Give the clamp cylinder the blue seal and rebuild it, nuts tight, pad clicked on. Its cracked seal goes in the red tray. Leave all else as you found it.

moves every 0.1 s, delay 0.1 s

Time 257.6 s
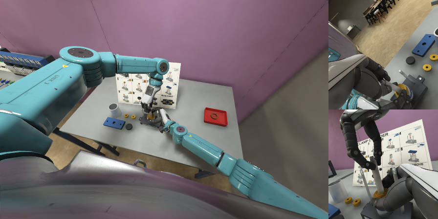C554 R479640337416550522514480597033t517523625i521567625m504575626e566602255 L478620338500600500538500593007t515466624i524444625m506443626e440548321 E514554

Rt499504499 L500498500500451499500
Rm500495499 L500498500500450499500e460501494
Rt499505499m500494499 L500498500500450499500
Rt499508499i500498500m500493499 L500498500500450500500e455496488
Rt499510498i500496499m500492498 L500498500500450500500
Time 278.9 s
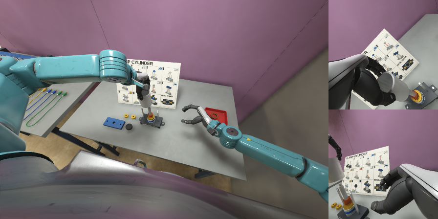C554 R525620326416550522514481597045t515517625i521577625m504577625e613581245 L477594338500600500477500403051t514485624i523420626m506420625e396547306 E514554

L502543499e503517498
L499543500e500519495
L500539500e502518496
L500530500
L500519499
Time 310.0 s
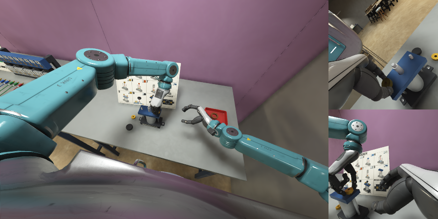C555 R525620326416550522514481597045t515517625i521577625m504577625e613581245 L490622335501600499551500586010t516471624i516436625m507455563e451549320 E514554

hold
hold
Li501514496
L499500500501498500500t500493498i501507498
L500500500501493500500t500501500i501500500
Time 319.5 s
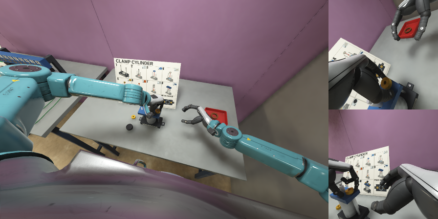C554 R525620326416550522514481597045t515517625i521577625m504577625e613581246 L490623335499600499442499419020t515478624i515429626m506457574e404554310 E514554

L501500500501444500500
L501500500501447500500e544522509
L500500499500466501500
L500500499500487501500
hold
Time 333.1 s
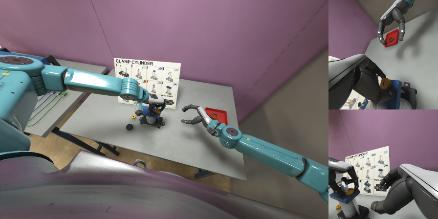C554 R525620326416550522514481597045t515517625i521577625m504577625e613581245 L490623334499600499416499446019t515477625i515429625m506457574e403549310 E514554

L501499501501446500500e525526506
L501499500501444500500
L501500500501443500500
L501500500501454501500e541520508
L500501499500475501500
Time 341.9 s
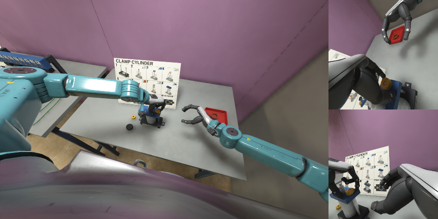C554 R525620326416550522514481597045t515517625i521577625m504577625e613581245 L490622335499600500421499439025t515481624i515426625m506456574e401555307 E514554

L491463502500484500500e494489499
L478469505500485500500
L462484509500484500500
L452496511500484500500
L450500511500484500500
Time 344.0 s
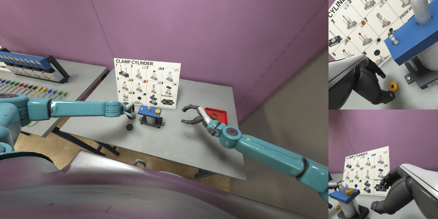C554 R525620326416550522514481597045t515517625i521577625m504577625e613581245 L447646345500600500493500400025t515481624i515426625m506456574e387563292 E514554

L501510501e504503503
L501518501e507507504
L500520501e507509503
L500516500
L500509500
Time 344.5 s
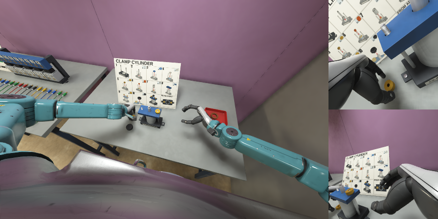C554 R525620326416550522514481597045t515517625i521577625m504577625e613581245 L448652345500600500493500400025t515481624i515426625m506456574e390565293 E514554

hold
hold
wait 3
L499500499
hold
hold
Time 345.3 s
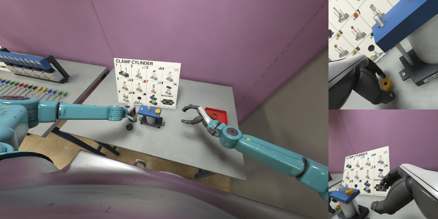C554 R525620326416550522514481597045t515517625i521577625m504577625e613581245 L447654345500600500493500400025t515481624i515426625m506456574e390567293 E514554

hold
Lt500494500i500506500
Lt500489500i500511500
Lt500488500i500511500
Lt500496499i500505499
Lt500492498i501509497m500500498
Lt501486496i502514495m500500497
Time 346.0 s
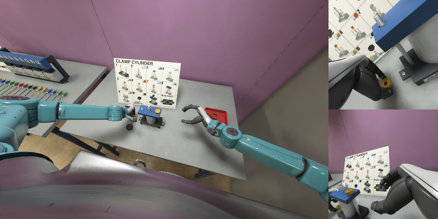C554 R525620326416550522514481597045t515517625i521577625m504577625e613581246 L447654345500600500493500400012t515472625i515434626m506456574e390567293 E514554

L500494500t501485496m500500497
L500484500500499500500t501484496i502514496m500500497
L500471501500498500500m500500497
L500460501500496500500m500500497
L500453500500495500500m500500497
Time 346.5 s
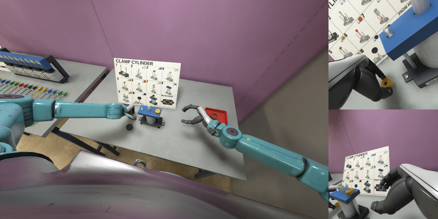C554 R525620326416550522514481597045t515517625i521577625m504577625e613581245 L447648345500600500495500400010t515471624i515436625m506456569e388564292 E514554

L499450500500495500500
L501449500500495500500m500500497e492478500
L504449499500494500500
L514455497499493500500m500500497
L528466494499492500500
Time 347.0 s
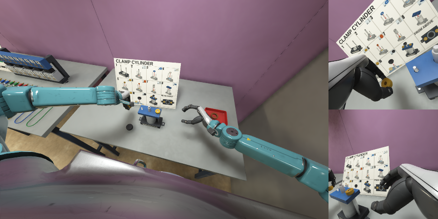C554 R525620326416550522514481597045t515517625i521577625m504577625e613581245 L448622345500600501505501400010t515471624i515436625m507456565e384553292 E514554

L539481492500491500500
L544496491500492501500
L535509492500494501500e535515524
L518516496500497500500
L504515499
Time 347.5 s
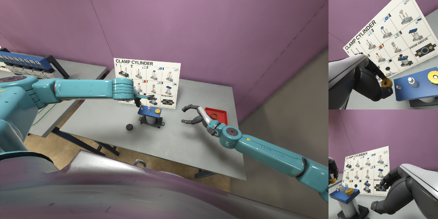C554 R525620326416550522514481597045t515517625i521577625m504577625e613581245 L466614341500600500518500402010t515471624i515436625m507456563e398558304 E514554

L500509499
hold
hold
hold
L499504500
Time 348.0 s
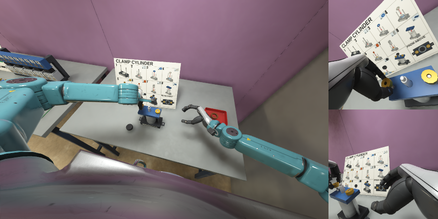C554 R525620326416550522514481597045t515517625i521577625m504577625e613581245 L467618341500600500519500402010t515471624i515436625m507456563e400560305 E514554

L499508500
L500510499
L501509500
L500506500
hold
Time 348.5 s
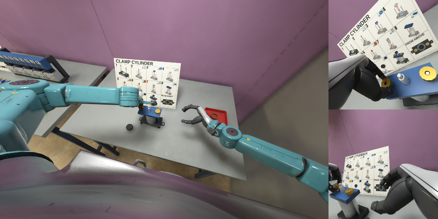C554 R525620326416550522514481597045t515517625i521577625m504577625e613581245 L467622340500600500519500402010t515471624i515436625m507456563e400562304 E514554

hold
L500500500500523500500
L500500500500546500500
L499500499500556500500e467474480
L500500499499556500500
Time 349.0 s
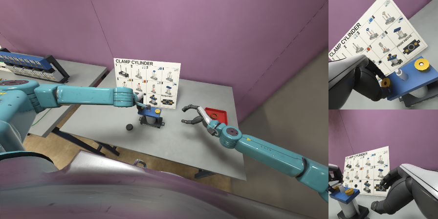C554 R525620326416550522514481597045t515517625i521577625m504577625e613581245 L467622340500600500487500401010t515471624i515435625m507456563e393559300 E514554

L500500499499548500500e486474494
L500500499500539499500e495474502
L500500499500534499500e501473507
L500500499499531499500
L500500500500529500500
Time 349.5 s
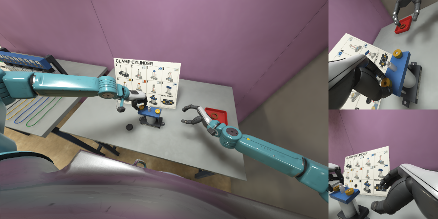C555 R525620326416550522514481597045t515517625i521577625m504577625e613581245 L467622340499600500419500442009t515470624i515435625m507456563e387545298 E514554

L500500500500529500500e509493509
L500500500500529500500
L500500500500533500500
L500500499500540500500
L500500499500547500500e524510518
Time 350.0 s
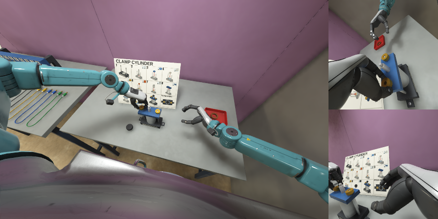C554 R525620326416550522514481597045t515517625i521577625m504577625e613582245 L467623341499600500400499492010t515470624i515435625m507456563e392543303 E514554

L500500499500552500500
L500499500500555500500
L500500499499557500500e547506524
L500500499500557501500
L500499499501557501500
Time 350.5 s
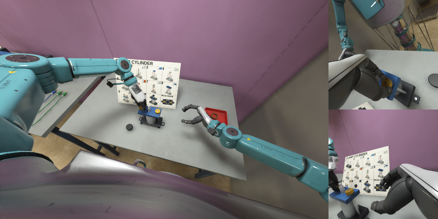C554 R525620326416550522514481597045t515517625i521577625m504577625e613581245 L467622340501600500435501576010t515470624i515435625m507456563e410548314 E514554

L500499499500557501500e545499513
L500500499500558501500
L500499500501558501500e532493507
L499499500501557501500
L499499500501552501500
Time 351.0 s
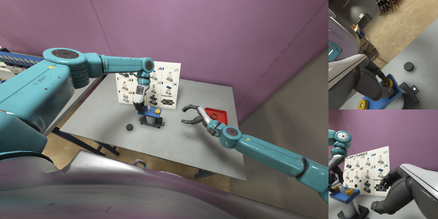C554 R525620326416550522514481597045t515517625i521577625m504577625e613581245 L467622340501600500532500595010t516471624i515436625m507456563e431548320 E514554

L499499500501532501500e508492502
L499499500501512501500
hold
hold
L499499500500498500500t500490497i502510497m500499500
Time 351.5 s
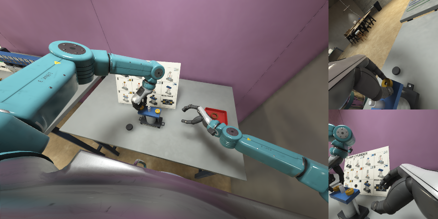C554 R525620326416550522514481597045t515517625i521577625m504577625e613581245 L467622340500600500573500568010t516471624i515436625m507456563e435545321 E514554

L499499500500493500500t500497499i501503499m500499500
L499500500500474500500t500501500i500499500m500501500
L500500500501455500500i500498500m500501500
L500500500500446500500t501501500i500498500e480506496
L500500500500444500500t501502500i500498500
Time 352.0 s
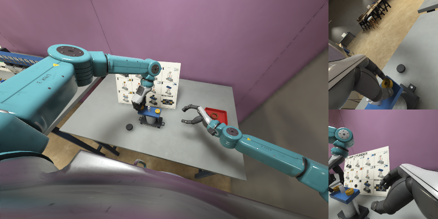C554 R525620326416550522514481597045t515517625i521577625m504577625e613581246 L467622340500600500545500589013t515474625i515434625m507456563e432547321 E514554

L500500500500443500500t501504500i499496500m500500502
L500500500500443499500t500503500m500500506e457500488
L499500500500444499500i500498500
L500500500500444499500m500500506
L500500500500443499500m500500502e453494477
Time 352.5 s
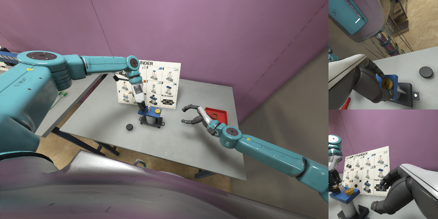C554 R525620326416550522514481597045t515517625i521577625m504577625e613581245 L467622340499600500447499585019t515477625i515429625m507457568e414548315 E514554

L500500500501444499500m500500502
L500500499501448499500m500500502
L500500499500452499500e473485482
L501499500500459499500m500500502
L501499500500467499500m499500502
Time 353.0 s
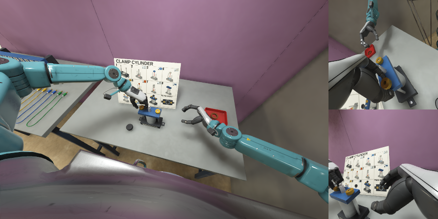C554 R525620326416550522514481597045t515517625i521577625m504577625e613582246 L467623341499600500400499504019t515477625i515429625m507457572e394544304 E514554

L501500499500472499500
L500500498500474500500e493496494
L501500498500473500500e491510491
L501500499500469500500e491522489
L500500501500466500500e491527488
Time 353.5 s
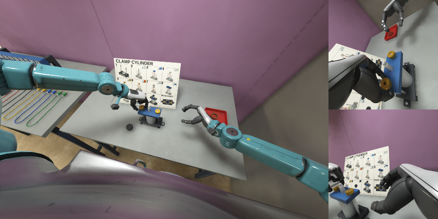C554 R525620326416550522514481597045t515517625i521577625m504577625e613581245 L467622340499600499412499452019t515477625i515429625m506457574e389541300 E514554

L499500502501463500500e497528492
L499500502501455500500
L501499501501448500500
L501499501501444500500
L501500500501447500500
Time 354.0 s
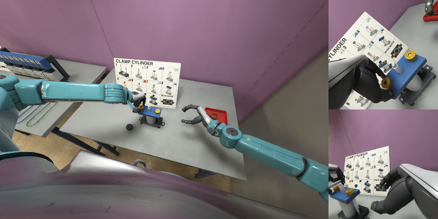C554 R525620326416550522514481597045t515517625i521577625m504577625e613581246 L467622340500600499469499405019t515477625i515429625m506457574e391554299 E514554

L501500500501466500500
L500500500500487501500
hold
hold
hold
